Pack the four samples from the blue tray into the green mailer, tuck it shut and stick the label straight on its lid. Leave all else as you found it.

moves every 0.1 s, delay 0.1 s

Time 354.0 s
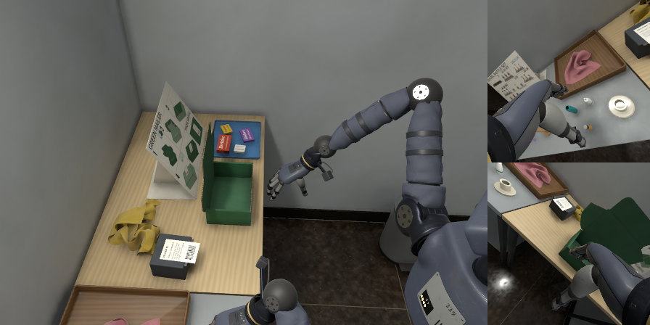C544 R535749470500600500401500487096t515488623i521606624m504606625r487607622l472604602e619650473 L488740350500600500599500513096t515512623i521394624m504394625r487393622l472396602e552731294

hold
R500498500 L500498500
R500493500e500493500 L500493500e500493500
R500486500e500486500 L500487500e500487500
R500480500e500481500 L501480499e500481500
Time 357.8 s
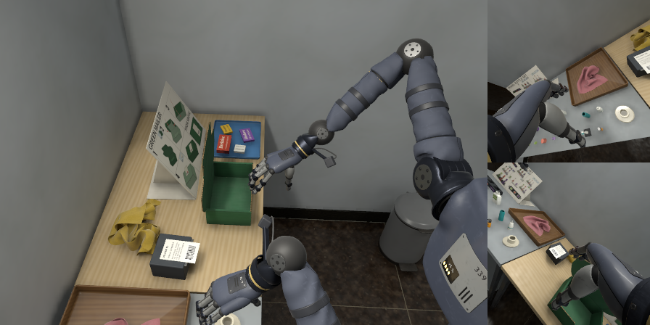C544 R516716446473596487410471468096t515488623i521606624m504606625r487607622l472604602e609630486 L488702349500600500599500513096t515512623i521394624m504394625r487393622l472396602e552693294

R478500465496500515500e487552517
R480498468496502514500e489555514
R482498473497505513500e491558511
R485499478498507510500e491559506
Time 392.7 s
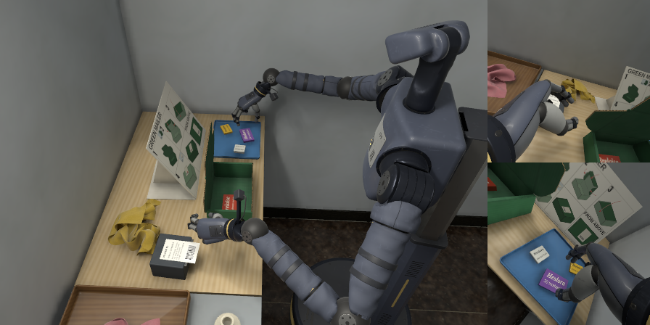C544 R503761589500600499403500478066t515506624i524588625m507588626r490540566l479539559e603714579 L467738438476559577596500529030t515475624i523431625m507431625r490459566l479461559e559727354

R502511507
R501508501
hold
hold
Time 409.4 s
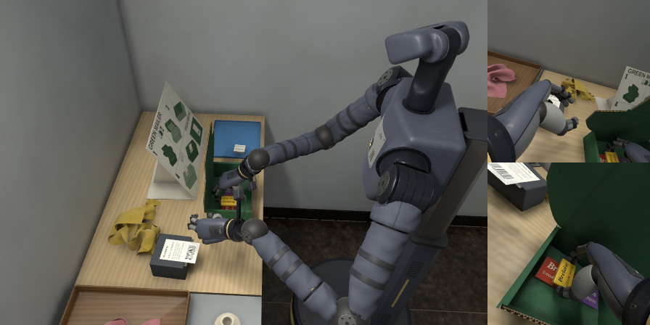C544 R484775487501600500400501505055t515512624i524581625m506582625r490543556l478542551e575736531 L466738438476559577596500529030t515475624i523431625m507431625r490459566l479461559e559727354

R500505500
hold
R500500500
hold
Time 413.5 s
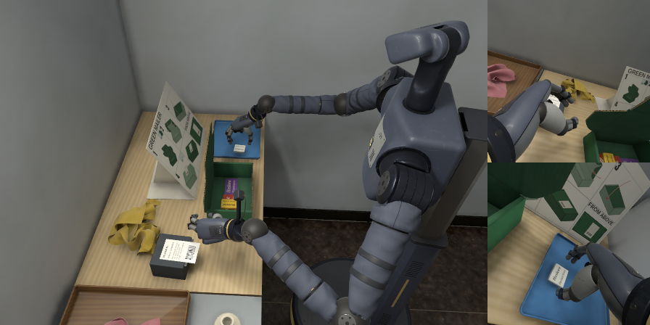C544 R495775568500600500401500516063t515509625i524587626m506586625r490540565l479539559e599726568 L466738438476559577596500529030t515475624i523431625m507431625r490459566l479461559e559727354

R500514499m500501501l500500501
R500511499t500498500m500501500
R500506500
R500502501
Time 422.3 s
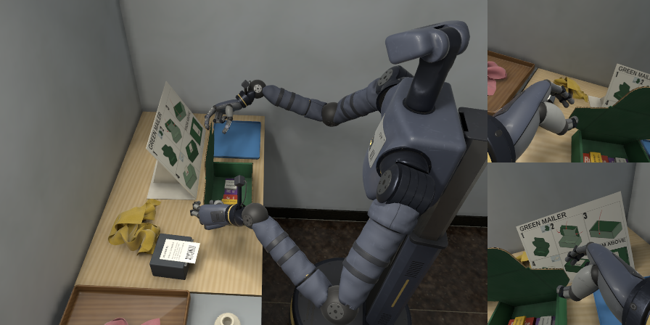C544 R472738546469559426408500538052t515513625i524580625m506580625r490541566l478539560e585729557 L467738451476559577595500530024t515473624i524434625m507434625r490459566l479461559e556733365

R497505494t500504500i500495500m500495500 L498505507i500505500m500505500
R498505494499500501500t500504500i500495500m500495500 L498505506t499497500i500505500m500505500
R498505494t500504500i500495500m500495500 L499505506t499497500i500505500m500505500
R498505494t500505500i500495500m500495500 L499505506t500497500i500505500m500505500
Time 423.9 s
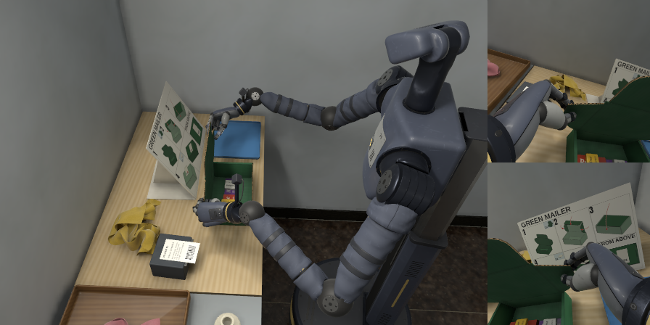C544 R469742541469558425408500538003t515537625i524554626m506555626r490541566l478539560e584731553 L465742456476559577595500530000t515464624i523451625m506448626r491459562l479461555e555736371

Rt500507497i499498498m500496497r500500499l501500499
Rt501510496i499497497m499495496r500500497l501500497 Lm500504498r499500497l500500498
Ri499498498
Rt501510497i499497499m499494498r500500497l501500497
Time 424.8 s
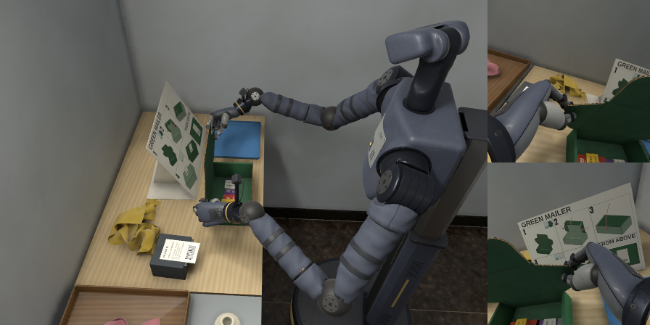C544 R469742540469558425408500538000t515538624i523551625m506554626r490540560l479539554e584731553 L465742456476559577595500530000t514465625i523452625m506449625r490459557l478459551e555736371

R506501499500508500500 L507500501500492500500
R511500498500513499500r500501498l500501498 L512500502500487501500
R515500496500516500500 L515500504500483501500e522519528
R516500493500518500500 L516500506500481500500
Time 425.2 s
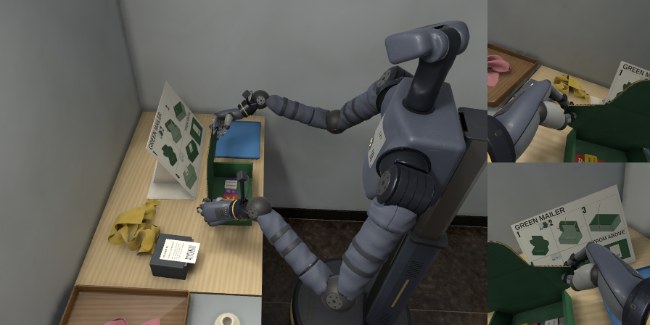C544 R472742540459559431414500551000t515538624i523551625m506554626r490541557l479540552e589734552 L468742456466559573591500542000t514465625i523452625m506449626r490457556l478458551e560740376

R515501491500519500500i500498499r500501499l500501499 L516500507500481500500
R514501488500519500500 L516500510500481500500e518514538
R513501486499519500500 L515500512500481500500e507507531
R512501485499519500500e511515463 L513500514500481500500e496502525
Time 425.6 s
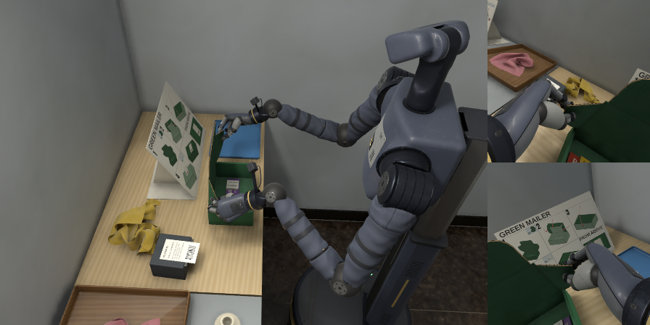C544 R478742538441559445431499573000t514540624i524552625m506555627r490542556l478541551e598743542 L474743458447559561575500566000t514464624i523452625m506449626r490457556l478458550e568747389

R511501484500519500500t503507498i499495499m499491495r499501499e510510471 L512501515500481500500e489499523
R509502483500518500500e507508476 L511501516500481500500e484497524
R507502483500517500500e503506478 L510501517500482500500e482496525
R505502483500512499500e501503484 L507501516500487500500e488496522
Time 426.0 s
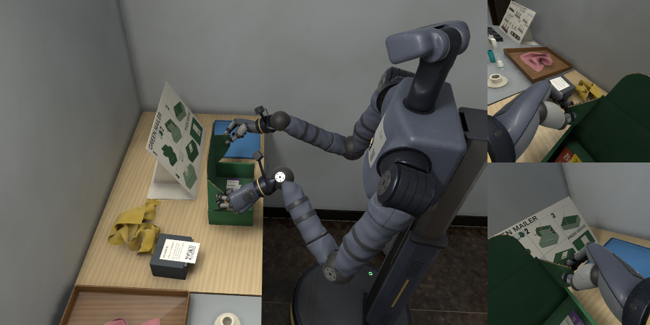C544 R482742533428558463454499589000t515540624i524553626m506553625r490543556l478541551e602747528 L479743463432559544554500584000t515464624i523451625m506450625r490457556l478458550e565747399

R503502484500506499500m500494498e501501491 L505501515500494500500e495498518
R503502485499502500500e502501497 L505502514500498501500
R504504486e505501501 L506504514501500502500i499504498m500502499
R505506488499499501500e508501504 L507506512501501503500
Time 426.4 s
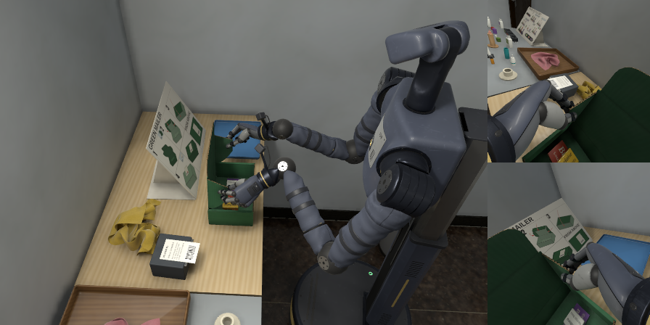C544 R484743528424558470463500593000t517538625i525555627m506552625r490543556l478541551e603749524 L481743467427558537546500589000t516465625i524449626m506451625r490457556l478458550e563746407

R507508489499498502500t499509497m500497498e512501506 L509508510502502503500
R509511490499498502500e515501511 L511511508503503504500
R510513492498498502500e517499516 L512513507503503506500t497489497m500501500
R509515493498497503500e517498517 L512515506503503506500
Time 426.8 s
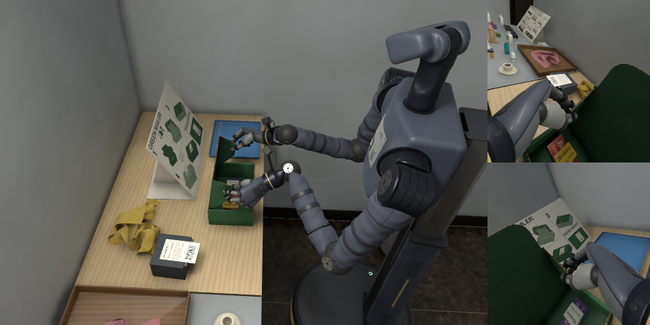C544 R488745526422555470463499593002t517538625i526557627m506553626r490543556l478541551e608749527 L485745470424551539546500589001t517465625i524447626m506450625r490457556l478458550e566747406

R509517495498497502500e517499511 L511517505503503505500
R508519495498497502500e517500504 L510518504503503505500
R507519495498497502500 L509519504503503505500
R506520496498497502500 L508520504504503505500
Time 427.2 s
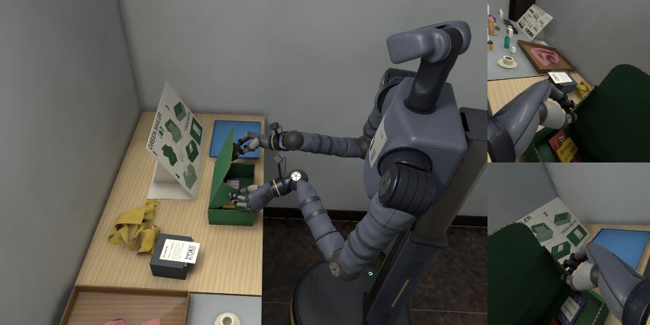C544 R492750525419549468462499593004t516538625i526559628m506554626r490543556l478541551e616749530 L489750470419541542546501589003t515466625i525447626m507449626r490457556l478458550e571748402

R504519497498497502500 L507520504503503505500
R503518497498497502500 L505519503503503505500
R503518498498498501500i496488496 L504519502503503505500t501488496i497508497
R503517500498498501500 L503518500503503504500
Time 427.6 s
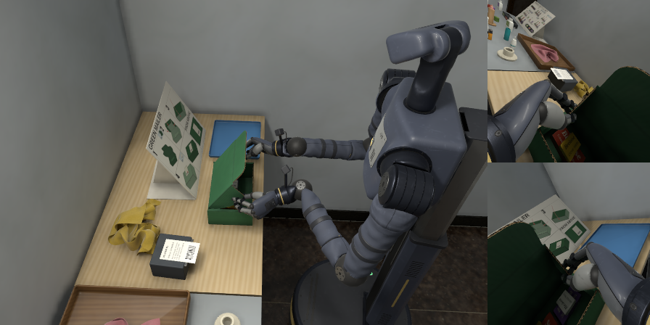C544 R495756525417544465461499592004t515537625i526559628m506554626r490543556l478541551e622749528 L492756470416531545547500588003t514466625i525447626m507449626r490457556l478458550e575749399

R502515501498498501500 L503516499502503503500
R501512502499498501500 L502515498501503502500
R500509502t503510497i497489496 L501513498
R499507500 L500510499
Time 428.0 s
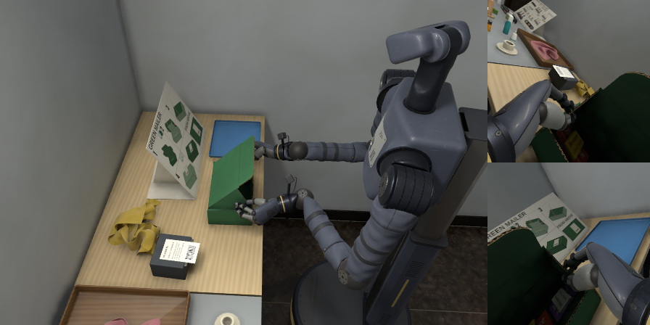C544 R497761526416542464460499592003t513538624i525557627m506554626r490543556l478541551e626749527 L494761468415525547549500587002t514465624i524448626m507448626r490457556l478458550e576749396

R499506499 L500508501500501499500
hold
Rt504509498 L499505501
Lt502489497m499504497
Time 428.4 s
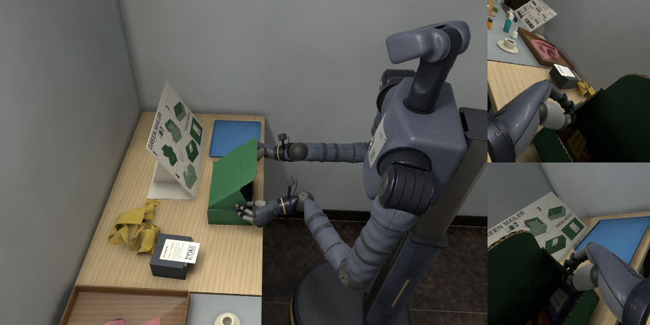C544 R497762527416542464460499592003t514538624i524556627m506554626r490543556l478541551e627749526 L494762468415525547549500587001t514465624i524449626m507449626r490457556l478458550e577749395

hold
Rt503507498i499492497m500496498
Rt501503499i500497499m500499499
R499500499t500499500i500501500m500501500
R499500500t500498500i499502500m500502500
R500499501t500496500i499503500m500503500 Lt502489497i498507497m500503499
R504499502t500496500i499504500m500504500
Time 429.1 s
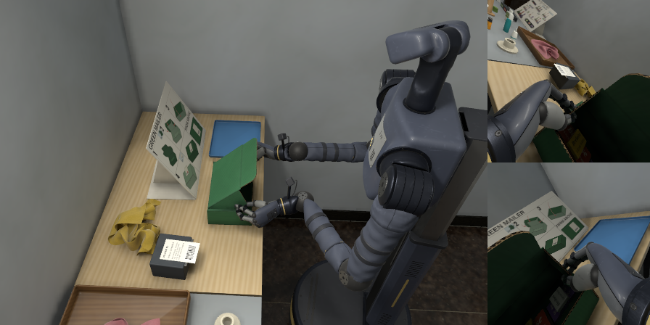C544 R497762527417542464460500592006t514536625i524559627m507555626r490543556l478541551e627749527 L494763468415525547549500587001t514465624i523449626m506449625r490457556l478458550e577749395

R510498503t500489500i500511499m500513500r500498504l500500503e510497509
R515497505t501482500i500518499m500519500r500499503l500499503
R518494506501499500500t501486500i500514499r500498506l501498506
R516490510504497499500l501499503
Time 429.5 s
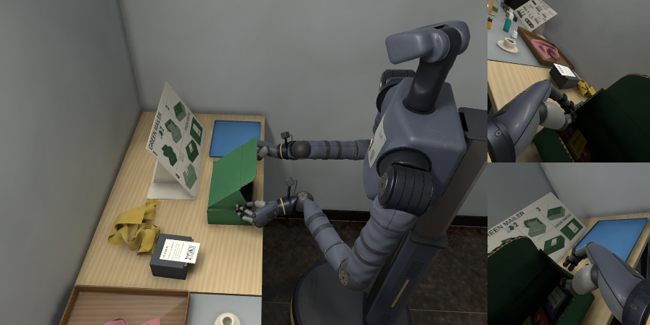C544 R501761528417542463459500591030t514525625i524570626m507568626r490541558l478541553e630748530 L494763468415525547549500587001t515465625i523449626m506449625r490457556l478458550e577749395

R512485514508494497500l500500503
R507480517511491495500r500500502l500500502
R504477519514490495500i500499500r500500502
R501475517515490495500r500500502
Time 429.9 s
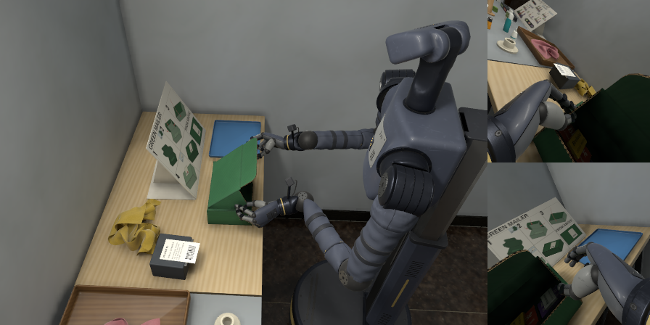C544 R507755533422549462452492587045t515517625i524577626m507576626r490540563l478540557e635743544 L494763468415525547549500587001t515465625i523449626m506449625r490457556l478458550e577749395

R499474512515489495500r500500502l501500501e488469552
R496472505515489495500r500500502e482468547
R494471500514489495500
R491470494514489494500
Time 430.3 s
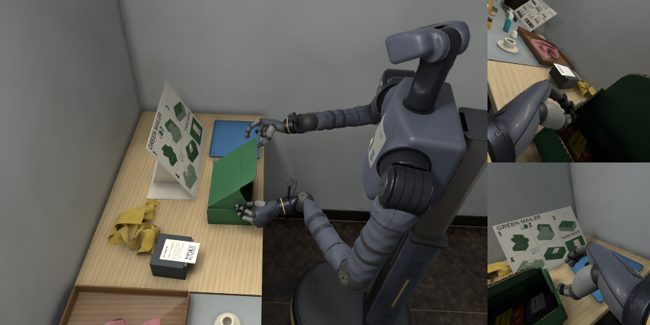C544 R507744538432563463438478576045t515517625i524577626m507576626r490540565l479539559e630730565 L494763468415525547549500587001t515466625i523449626m506449625r490457556l478458550e577749395

R490470491515490494500
R490470489515490495500 Lm500502499
R491472487515489495500
R491476485515489495500
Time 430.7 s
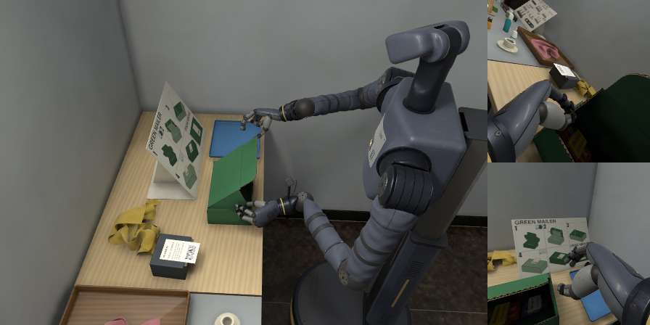C544 R503732535443576468426469560045t515517625i524576626m507576626r490540566l479540559e618721575 L494763468415525547549500587001t515466625i523449626m506449625r490457556l478458550e577749395

R491480482514489495500
R492484477514489494500
R493488473515489494500
R493494469515490495500
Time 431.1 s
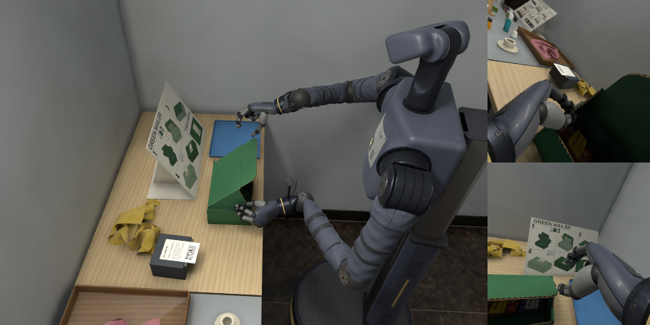C544 R500724528454586478415465539045t515517625i524576626m507576626r490540566l479540559e604716577 L494763468415525547549500587001t515465625i523449626m507449625r490457556l478458550e577749395

R494499466514490495500e462500486
R494501464514490495500e462499484
R495502464514490495500
R496502468512491496500
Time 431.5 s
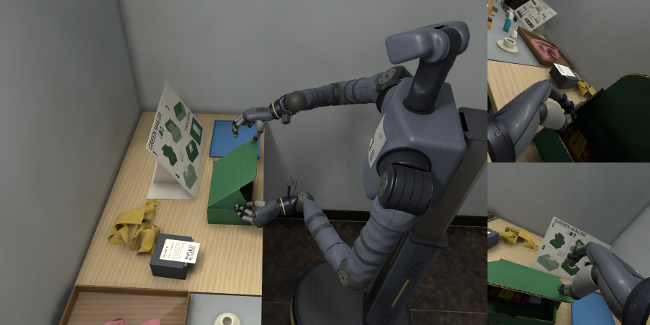C544 R498723514463593491408465519045t515517625i524576626m507576626r490540566l479540559e588716572 L494763468415525547549500587001t515466625i523449626m507449625r490457556l478458550e577750395

R497502475510493496500
R498501487506496498500
R499500496
hold
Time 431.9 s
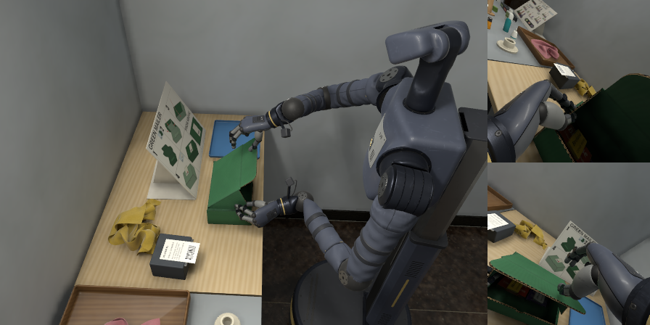C544 R497724504469595502405469504045t515517625i524576626m507576626r490540566l479540559e577716565 L494763468416525547549500587001t515466625i523449626m507449625r490457556l478458550e577749395

hold
R503504501 L500503500t502483495i498510496m499504499r500500501l500500501
R506509501499500499500 Lt502477492i497512494m499506497
R508511501
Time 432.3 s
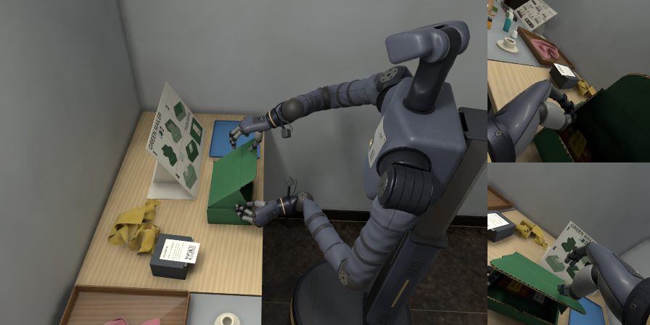C544 R497724504469595501405469504045t515517625i524576626m507576626r490540566l479540559e578716565 L494763468415525547549500587001t515466625i523450626m506450625r490457556l478458551e577749395

R508511500 Lr499500499
R508512499 Lt503478492i497513494
R508514499
R507515500t500497500
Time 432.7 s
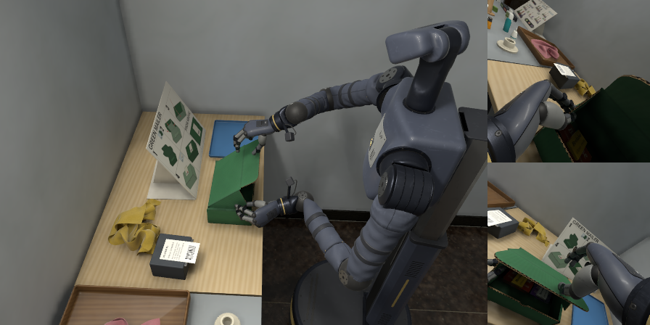C544 R501729504469595501405469504042t515519624i524576626m507576626r490540566l479540559e581718566 L494763468416525547549500587000t514464624i522449626m506449625r490457556l478458551e577749395

R505517500t500495500
R502519500t500493501
R500520500t500492501
R497519500e506503501
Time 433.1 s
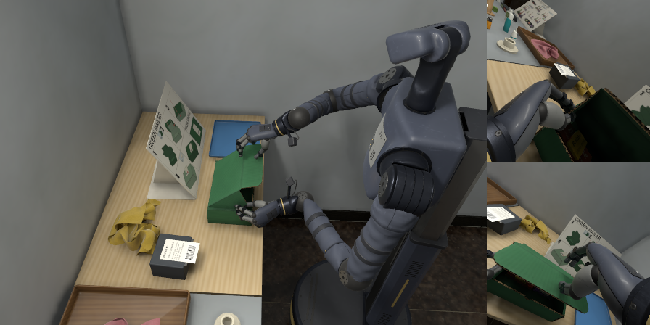C544 R503734504469595500405469504041t515521624i524576626m507576626r490540566l479540559e585720567 L494763468415525547549500587000t514464624i522449626m506449625r489457556l478458551e577749396

R496518500500500502500t499493501
R495516501500500506500t500493500
R495515501501500509500t500494500
R492514500501500507500
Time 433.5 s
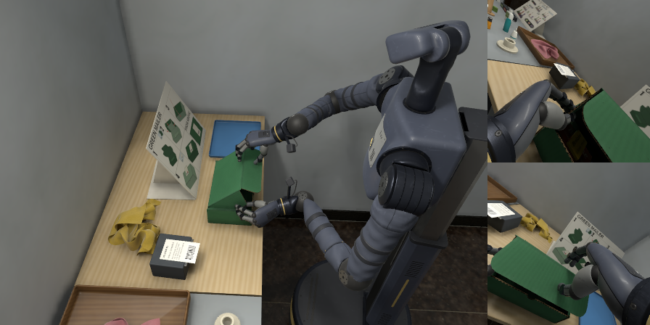C544 R502740504466594500406466504045t515517625i524576626m507576626r490540566l479540559e588722567 L494763468415525547549500587000t514464624i522449626m506449625r489457556l478458551e577749396

R490514500
R487513501500500497500t500498500
R486511501500500493500t499500500
R487509500t500502500
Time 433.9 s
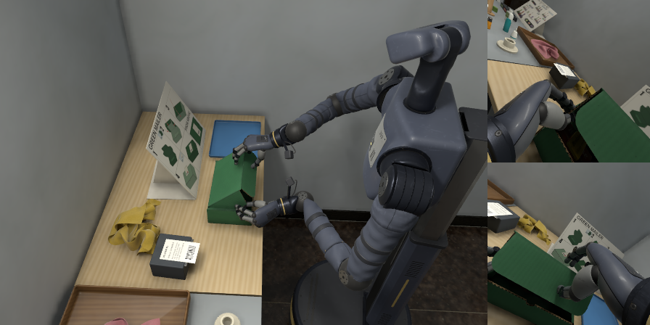C544 R498744504462593501407462504049t515512624i524576626m507576626r490540566l479540559e589724565 L494763468415525547549500587000t514464624i522449626m506449625r489457556l478458551e577749396

R489508501
R493506501t501505501
Rt501506501
Rt501507500
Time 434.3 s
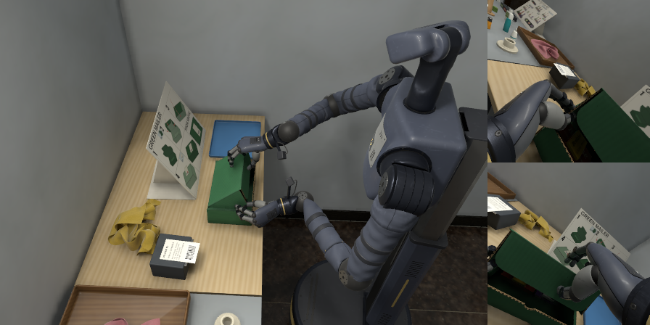C544 R495747504466594501406466504050t515512624i524576626m507576626r490540566l479540559e586724564 L494763468415525547549500587000t514464624i522449626m506449625r489457556l478458551e577749396

Rt501507500
hold
Rt501507500
hold
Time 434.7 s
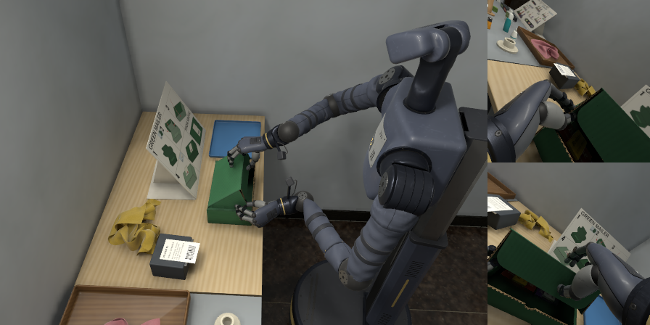C544 R495747504466594501406466504047t515514625i524576626m507576626r490540566l479540559e586724564 L494763468415525547549500587000t514464624i522449626m506449625r489457556l478458551e577749396

R499502500500501501500t500504499i500498499m500498499 Lt502488497i499508497m500504499
R500502500t501508499i500496499m499496499r500500499l500500499 L500502499t500499500i500501500m500501500
R501502500500502502500r500500497l500500498 L500501498t500501500i500499500m500499500
R501502500500502502500t501507499i500497500m500496499l500500497 L500500497t500502500i500498500m500497500
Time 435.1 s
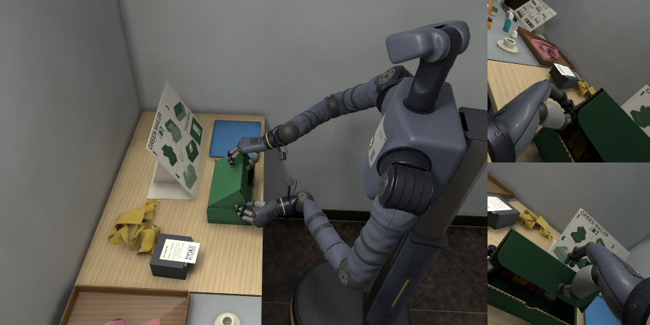C544 R495747504466594501406466504043t515517624i524574625m506575625r490540566l479540559e587724564 L494763468416525547549500587002t514465625i522448626m507449626r489457556l478458551e577749395

R502503499500502502500i500497500r500500497 L500499497t500503499i500494500m500496499
R502503500500502502500i499496500r500501498l501500498 L500498497t501506499i500490499m500489499r500501502l500500501
R502503500r500501498 L504498497t501509499i500484499m500486499r500500504l501502503e499500495
Rr500501498l500501498 L512498496t502508500i501489499m500490501r500501503l501503504
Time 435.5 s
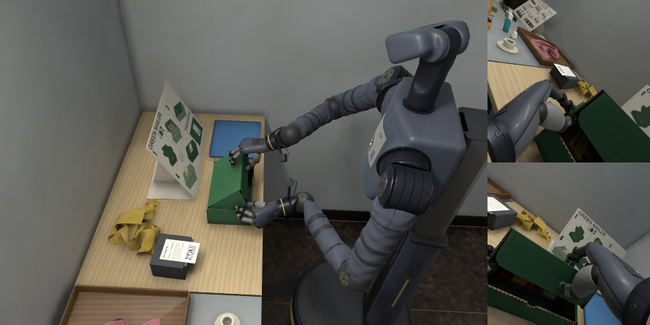C544 R495747504463593502407463507039t515520624i524574625m507574625r490540562l478540556e588725563 L494763467416526548549500587011t513470624i522445627m507444625r489458556l478458552e577749394

Rr500501498 L518498493499500500500t501504500m500496501r500502506l501501505
Rr500501498l500501498 L521497490498501500500t501497500i501499500
R502504500500501502500t501503500r500501498 L519495484494502501500t500495500i501500500r500501505l501500503
R505509500501501507500i500497500 L515491477488503502500r500500502l500500502
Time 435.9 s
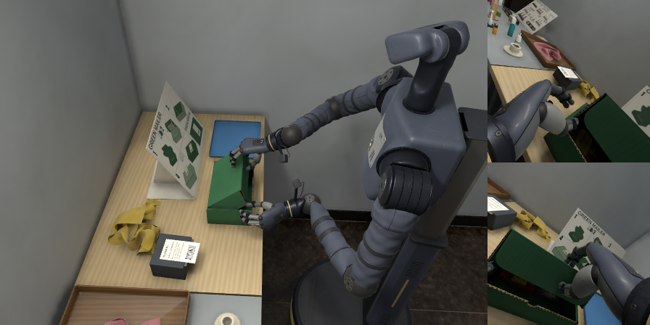C544 R496748504463593502407463507040t515519624i523574625m507574625r490542560l478541554e588726563 L501762464416527548550501587027t515476624i523434626m507434625r490460563l478460557e580749390

R507513499501500511500t501502500i500498500m499497500e520508501 L510488473484504503500r500500502
R509515499501500513500m499498500r500500501l501500501 L505490473483504503500l500500501
R509517500501500514500t502502500m500499500r500499502l501499502 L500493474482504502500e493488468
R508518500501500514500t502501500i500499500r500499502 L497496477482504502500
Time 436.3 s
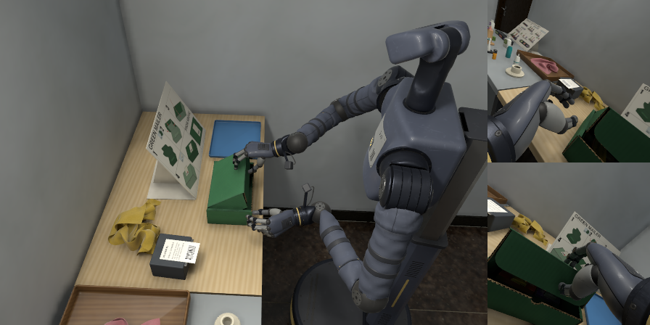C544 R498751504451587504413450507040t514518624i524574626m506574625r490542559l479541553e595729563 L505758453418534546554521582023t515472624i524434626m507434625r490460566l478461559e582746377

R506517500501500514500m500499500r500499502l500499502 L496497478482505503500
R505516500501500513500t501501500r500500502 L495497478482505503500
R504513499500500509500t501502500r500500502l500500502 L495497479484504502500
R502507499500500505500t501503500i500498499r500500501l500500501 L495498482487503502500
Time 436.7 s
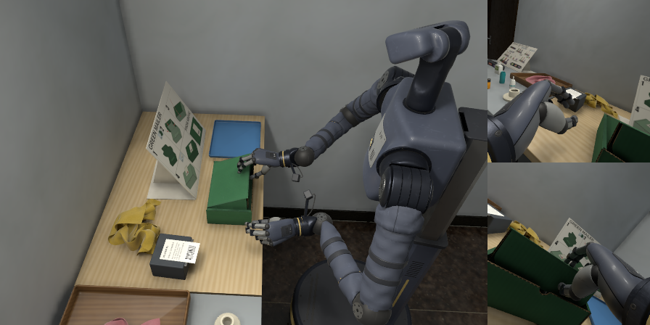C544 R501757504435576505425435506042t515517624i524574626m506574625r490541562l479540556e606734560 L504757444419542541558543569023t515472624i524434626m507434625r490460566l478461559e579741365

Rm500498499 L496499488490502502500
Rt501504500i500497499m500497499r500500499l500500499 L498500494495501501500
R499501500t501507500i499496500m500496499r500500498l500501498
Rt501507499r500500497
